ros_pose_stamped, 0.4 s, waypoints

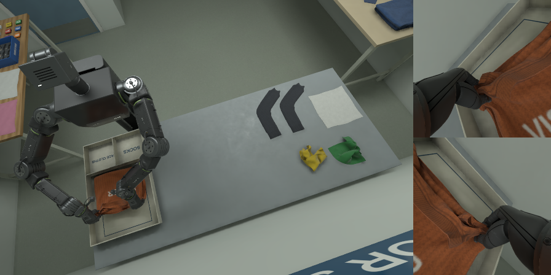R 528 -257 68, -24 -1 -97, 97 6 -24, 2, tips 13 30 104, 18 44 106, 4 44 106, -11 38 102, -23 40 92. L 529 -27 69, -24 2 -97, -97 7 24, 0, tips 17 -32 104, 19 -48 107, 3 -42 106, -10 -38 102, -23 -40 92. Base. Camera 708 419 1187, -35 5 -93, 31 95 -7
right_pose: {position: {x: 0.5277, y: -0.2569, z: 0.0680}, orientation: {x: -0.679, y: -0.724, z: 0.086, w: 0.085}}
right_gripper: {position: 0.0015}
right_thumb: {thumb_x: 0.0129, thumb_y: 0.0300, thumb_z: 0.1043}
right_index: {index_x: 0.0180, index_y: 0.0445, index_z: 0.1061}
right_middle: {middle_x: 0.0037, middle_y: 0.0437, middle_z: 0.1060}
right_ring: {ring_x: -0.0107, ring_y: 0.0384, ring_z: 0.1019}
right_little: {little_x: -0.0228, little_y: 0.0400, little_z: 0.0919}
left_pose: {position: {x: 0.5288, y: -0.0266, z: 0.0692}, orientation: {x: 0.675, y: -0.728, z: -0.087, w: 0.082}}
left_gripper: {position: 0.0000}
left_thumb: {thumb_x: 0.0174, thumb_y: -0.0325, thumb_z: 0.1044}
left_index: {index_x: 0.0185, index_y: -0.0476, index_z: 0.1070}
left_middle: {middle_x: 0.0030, middle_y: -0.0417, middle_z: 0.1060}
left_ring: {ring_x: -0.0102, ring_y: -0.0383, ring_z: 0.1021}
left_little: {little_x: -0.0232, little_y: -0.0401, little_z: 0.0919}
base: {forward: 0.0000, left: 0.0000, turn_left: 0.000}

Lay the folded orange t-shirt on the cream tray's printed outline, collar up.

right_pose: {position: {x: 0.5516, y: -0.2572, z: 0.0492}, orientation: {x: -0.674, y: -0.720, z: 0.122, w: 0.114}}
right_gripper: {position: 0.0000}
right_thumb: {thumb_x: 0.0198, thumb_y: 0.0720, thumb_z: 0.0769}
right_index: {index_x: 0.0150, index_y: 0.0174, index_z: 0.0909}
right_middle: {middle_x: 0.0044, middle_y: 0.0292, middle_z: 0.0979}
right_ring: {ring_x: -0.0107, ring_y: 0.0382, ring_z: 0.1018}
right_little: {little_x: -0.0227, little_y: 0.0403, little_z: 0.0919}
left_pose: {position: {x: 0.5528, y: -0.0268, z: 0.0498}, orientation: {x: 0.671, y: -0.723, z: -0.121, w: 0.113}}
left_thumb: {thumb_x: 0.0199, thumb_y: -0.0733, thumb_z: 0.0765}
left_index: {index_x: 0.0150, index_y: -0.0177, index_z: 0.0917}
left_middle: {middle_x: 0.0050, middle_y: -0.0289, middle_z: 0.0976}
left_ring: {ring_x: -0.0102, ring_y: -0.0382, ring_z: 0.1020}
left_little: {little_x: -0.0229, little_y: -0.0404, little_z: 0.0919}
base: {forward: 0.0001, left: 0.0000, turn_left: 0.000}
